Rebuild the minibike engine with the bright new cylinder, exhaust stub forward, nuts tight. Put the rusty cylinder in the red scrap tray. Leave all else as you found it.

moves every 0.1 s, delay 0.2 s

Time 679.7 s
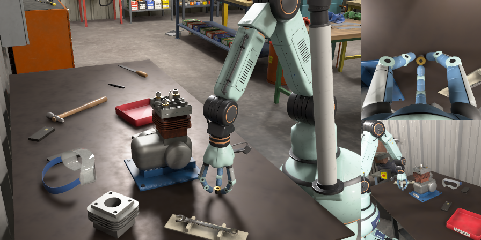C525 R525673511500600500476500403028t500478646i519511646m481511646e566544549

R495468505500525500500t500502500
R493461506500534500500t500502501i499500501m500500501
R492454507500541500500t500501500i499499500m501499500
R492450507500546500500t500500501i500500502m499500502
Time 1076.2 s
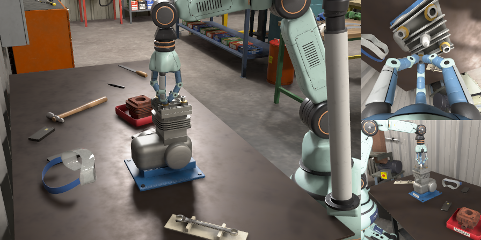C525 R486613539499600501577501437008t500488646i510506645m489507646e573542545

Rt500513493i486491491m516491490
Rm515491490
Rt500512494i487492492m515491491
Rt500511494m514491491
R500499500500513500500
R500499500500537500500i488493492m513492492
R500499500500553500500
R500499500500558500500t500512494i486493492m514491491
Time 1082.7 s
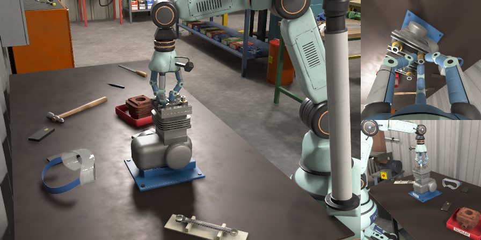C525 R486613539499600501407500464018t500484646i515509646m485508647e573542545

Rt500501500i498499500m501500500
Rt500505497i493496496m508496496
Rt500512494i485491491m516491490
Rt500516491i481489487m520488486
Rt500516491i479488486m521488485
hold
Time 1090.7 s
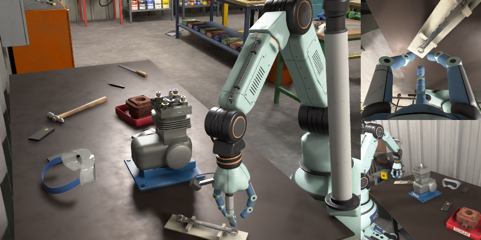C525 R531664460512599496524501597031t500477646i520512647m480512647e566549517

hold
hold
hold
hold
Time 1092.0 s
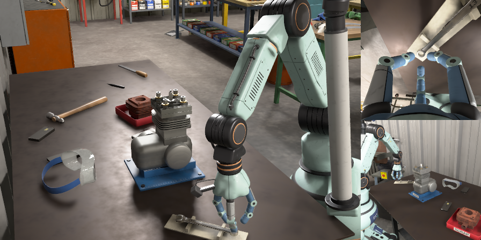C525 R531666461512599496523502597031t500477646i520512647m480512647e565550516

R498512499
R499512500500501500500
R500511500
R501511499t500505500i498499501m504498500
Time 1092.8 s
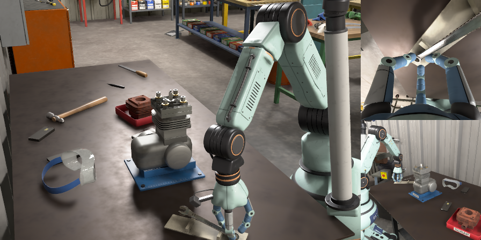C525 R530673460512599496523501597023t500480647i515510646m483510647e562553513

Ri497497500m505498500
Ri497497500m505497500
Ri496496500m505497500
Ri496496500m505497500
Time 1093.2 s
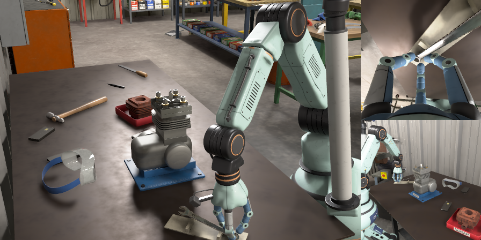C525 R530673460512599496523501597019t500478647i512509647m487507647e562553513

Ri496496500m505497500
Ri495496499m505497499
Ri494495499m501499499
Rt500503499i496496497m504498497
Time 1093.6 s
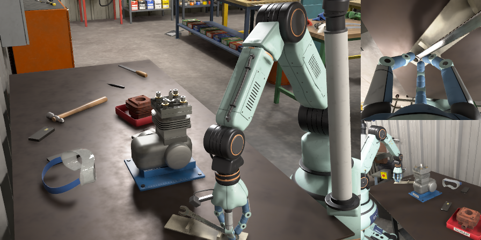C525 R530673460512599496523502597014t500477647i509507648m492505648e562553513

Rt500507497i493495495m508495495
Ri495495496
Ri493495496m509496496
Rt500505498i492495495m509496495
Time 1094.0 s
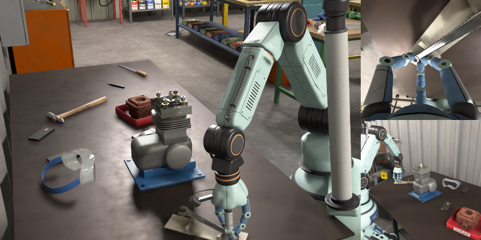C525 R530673460512599495523502597008t500479646i506505646m494503646e562553514

Rt500506498i491494494m510495494
Rt500507498i490494494m511494494
Rt500508497i489493493m512494493
R500501500501500502500t500509497m513493492
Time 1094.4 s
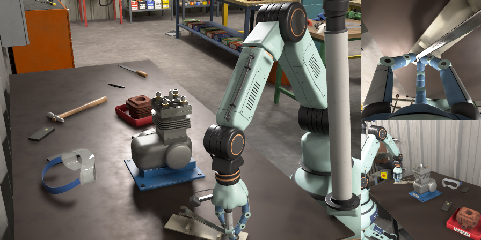C525 R530673460512599495523502597007t500479646i506504646m494503646e562553514

R500501500503500505500t500510496i488492492m514493491
R501499499504499507500t500506498i492495495m510495494
R501496499504499508500t500504499i494497497m507496496
R501493500503500508500
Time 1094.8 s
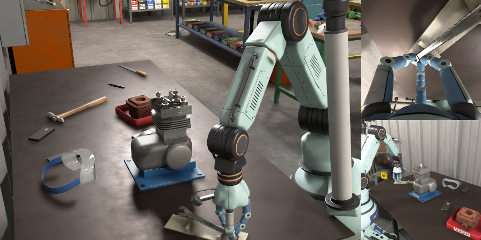C525 R530673460506600499523500597006t500480646i506503646m495503646e564552513

R501492500502500506500i493497496
R500495500i494498497
Rt500502499i492497496m508498496
Rt500503499i491497496m509498496
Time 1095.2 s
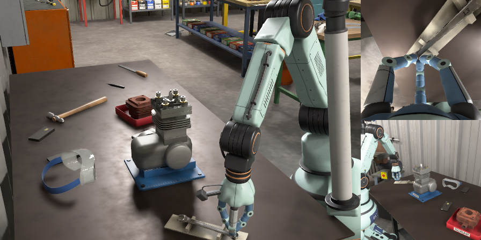C525 R530670460498600502523499597003t500483645i507502646m495500646e567550514

Rt500501502i497501501m502502501
Ri497501501
Rt500501502
Rt500504500
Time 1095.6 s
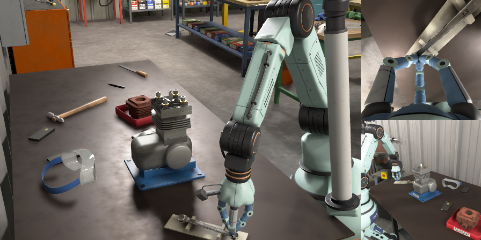C525 R530670460498600502523499597003t500485645i507502647m494500647e567550514

Rt500505500
Rt500505500
Rt500504500
Rt500505500
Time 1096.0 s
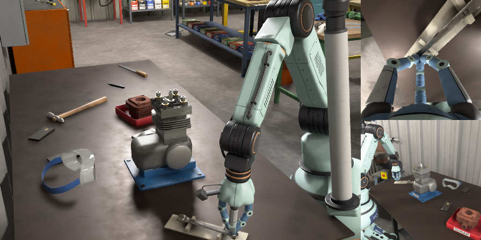C525 R530670460498600502523499597001t500488646i507503648m494502648e567550514

R500496500t500505500
R500490500t500499500i502502499m498502499
R500487500500498500500t500487499i513507498m487508498
R500488500500495500500t500485499i513507498m487508498
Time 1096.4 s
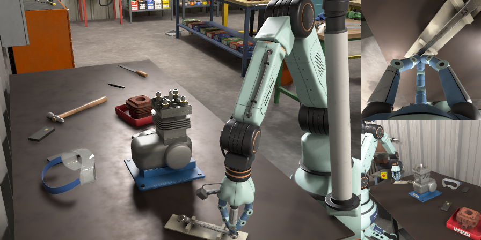C525 R530669460498600502523499597000t500492648i507504648m493503648e567550514

R500493499500486499500m488507500
R500497499500474499500i506504500
R500500499500462499500
R500501499500454498500m499501500
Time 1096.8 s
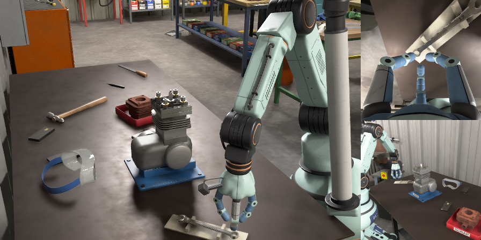C525 R530664460498600501507499600028t500477647i518511646m481511646e569548516

R499501499500449498500
R499501499499445498500
R500500499499444498500
R500500499498446499500
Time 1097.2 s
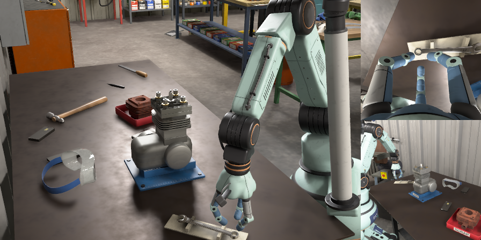C525 R530665459500600501440499580031t500477647i520512646m480512647e568548516

R500501498498445499500
R500501499498446499500
R499500499498446499500
R499500499498445499500
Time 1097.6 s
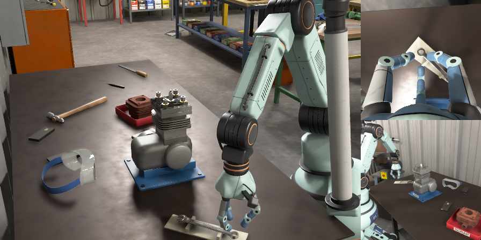C525 R530665459502600499400502500031t500477647i520512646m480512647e568549515

R500501498497445499500
R500501498497444499500
R500501499497445500500
R500501499496445500500
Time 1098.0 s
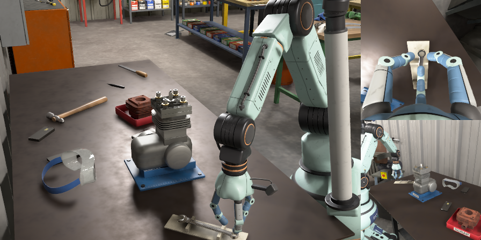C525 R530665458504600498426502433031t500477647i520512646m480512647e567549515

R500500499496445500500
R500500499496445500500
R500501498496444500500
R500501498495446501500
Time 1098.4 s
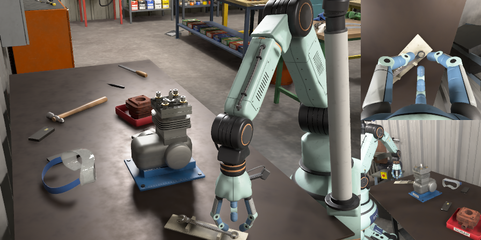C525 R530665458506600497510496401031t500477647i520512646m480512647e566550515

R500500499494446501500
R500500499494445501500
R499500499495445501500
R499501499494445501500
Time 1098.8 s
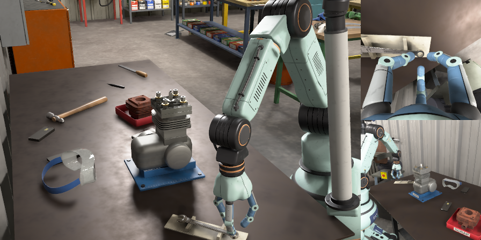C525 R530666457508600495573491432031t500477647i520512646m480512647e566550515

R500501499494446501500
R500501500494448502500
R500501500494454502500
R500501500495460501500
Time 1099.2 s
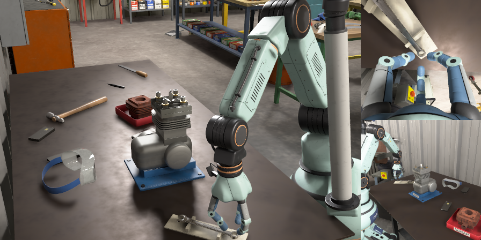C525 R530666457510599495599490507031t500477647i520512646m480512647e565550514

R500501500496471501500
R500501500497481500500
R500500500499491500500
R500500500500497500500
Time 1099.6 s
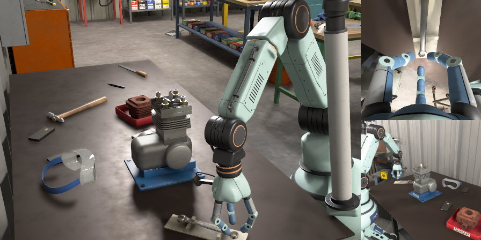C525 R530666457511599494582494557031t500477647i520512646m480512647e565551515

hold
hold
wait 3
R501505502
R501510503
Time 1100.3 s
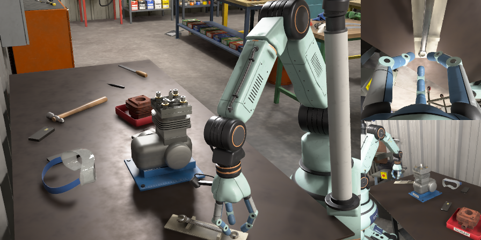C525 R530666457512599494579494562031t500477647i520512646m480512647e564551514

R500512503
R500512501
R500511500
R500509500
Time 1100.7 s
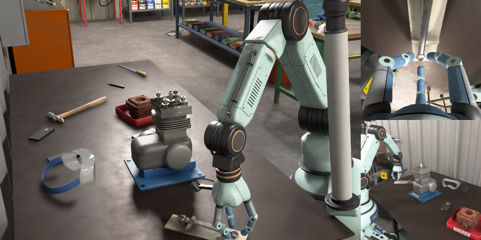C525 R530670458512599494579494562031t500477647i520512646m480512647e563552514

R500505501
hold
R500500500
Rt500505500i496498500m504497500
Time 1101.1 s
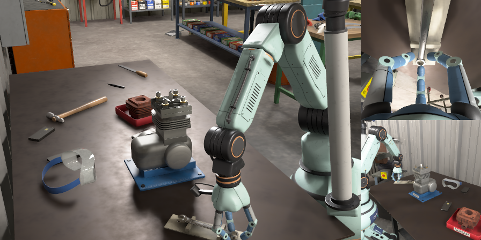C525 R530674458512599494579494562031t500477647i520512646m480512647e562553512

hold
Rt500505500i496498500m504497500
Rt500505500i496497500m505498500
Rt500505500i496497500m505498500
Rt500505500i496497500m502499500
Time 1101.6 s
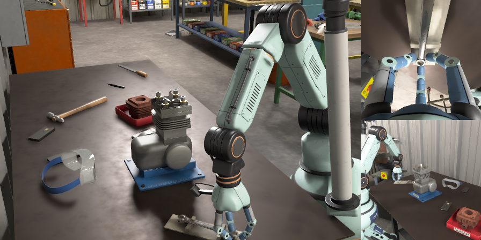C525 R530674458512599494579494562022t500482647i516510646m483509647e562553512

Rt500503499i497498499m504497498
Rt500508496i490494495m511493494
Rt500512493i485491490m517490490
Rm516490491
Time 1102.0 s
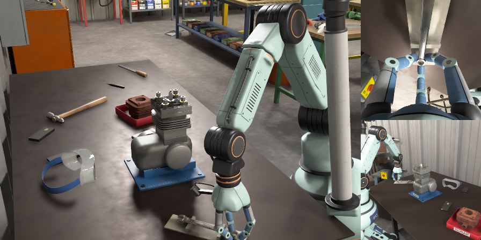C525 R530673458512599494579494562019t500484648i515509647m485509647e562553512

hold
Rt500510495i490493494m511493493
Rm512495494
hold
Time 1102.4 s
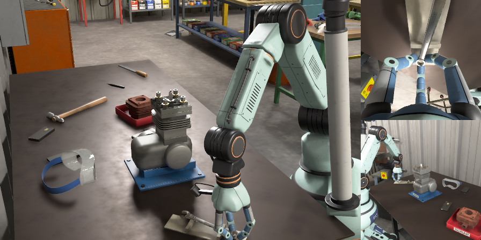C525 R530674458512599494579494562015t500484646i512509645m486507646e562553512

Ri491491494
hold
R500500500502500502500t500511495i490490494m513494493
R501499500503500505500
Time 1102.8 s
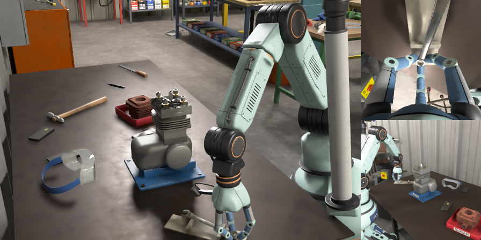C525 R530674458512599494579494562016t500484646i513509646m486507646e562553512

R502497499504500507500
R502495499504500508500i488490493
R501493499503500507500
R500491500503500505500
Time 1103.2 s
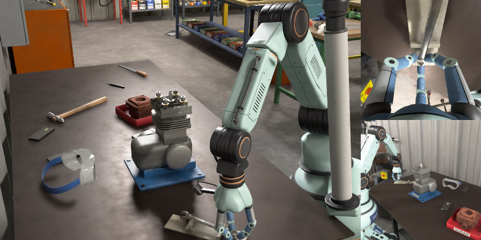C525 R530673458506600498579497561016t500484646i514509646m487508646e564552512

R500494500502500503500
Rt500514493i484490491m512492494
Rt500515492i483489489m513491493
hold
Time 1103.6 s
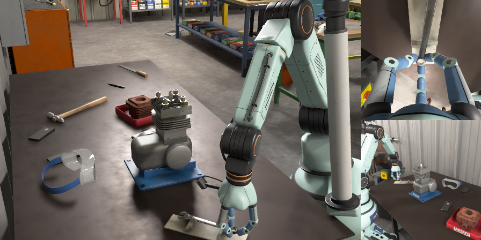C525 R530670458498600502579500561016t500484647i515508646m488508645e567551512

R500499500m513492493
hold
hold
hold
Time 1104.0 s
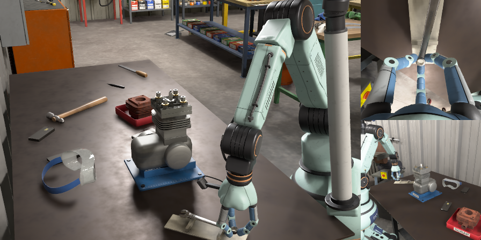C525 R530670457498600502579501561015t500484646i514508646m488507645e567551512

R500492500
R500482500
R500468501i485488490m512492494
R500457500
